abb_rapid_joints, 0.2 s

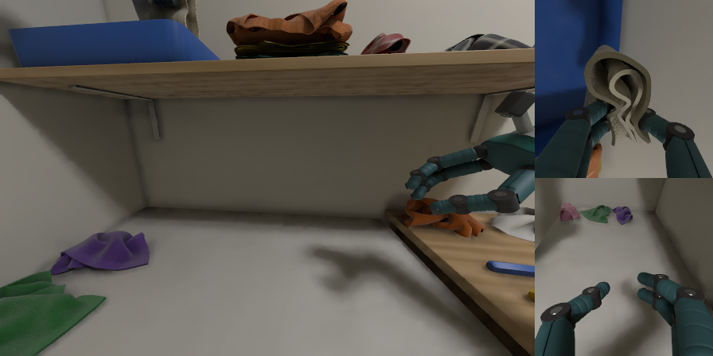R joints 32 59 -10 100 108 -75 27, 459 -225 981, 15 80 -59, 99 -10 12, 35, tips 0 -27 146, 12 26 146, -12 25 147. L joints 115 65 -71 78 70 -67 -136, 679 248 1351, 87 1 -49, 49 1 87, 5, tips 0 15 146, 12 -7 148, -12 -6 147. Torso joints 483. Base. Head 3 17. Camera 201 5 1084, 95 5 -30, 5 -100 0
T_ROB_R: MoveAbsJ [31.6,59.4,-10.0,99.6,108.4,-75.2,26.9], vmax, fine, tool0;
T_ROB_R: g_MoveTo 35.1;
T_ROB_R: Set_thumb [0.0,-26.8,145.6];
T_ROB_R: Set_index [11.5,25.5,146.5];
T_ROB_R: Set_middle [-11.5,25.3,146.7];
T_ROB_L: MoveAbsJ [115.4,65.0,-71.2,77.8,70.4,-67.0,-136.1], vmax, fine, tool0;
T_ROB_L: g_MoveTo 4.7;
T_ROB_L: Set_thumb [0.0,15.2,145.9];
T_ROB_L: Set_index [11.5,-7.1,147.7];
T_ROB_L: Set_middle [-11.5,-6.1,147.5];
Set_torso [483.0];
Set_base [0.0,0.0,0.0];
Set_head [3.0,17.2];

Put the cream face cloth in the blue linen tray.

T_ROB_R: g_MoveTo 35.3;
T_ROB_R: Set_thumb [0.0,-26.6,145.6];
T_ROB_R: Set_index [11.5,25.9,146.3];
T_ROB_R: Set_middle [-11.5,26.1,146.3];
T_ROB_L: MoveAbsJ [114.1,63.2,-71.5,75.1,69.6,-65.1,-136.9], vmax, fine, tool0;
T_ROB_L: g_MoveTo 0.0;
T_ROB_L: Set_thumb [0.0,1.9,140.7];
T_ROB_L: Set_index [11.5,4.7,142.4];
T_ROB_L: Set_middle [-11.5,4.9,142.2];
Set_head [3.1,17.3];
